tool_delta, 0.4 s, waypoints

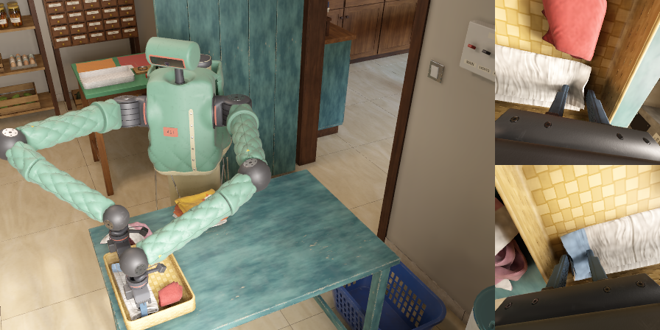R -450 1254 1313, 1 100 0, 42 -1 -91, 35. L -350 1253 1100, 0 100 0, 42 0 -91, 34. Base. Camera 1282, 0 54 84, 100 1 0

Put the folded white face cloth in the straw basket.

R500500501500500500499 L500502500500500500503 B500500500
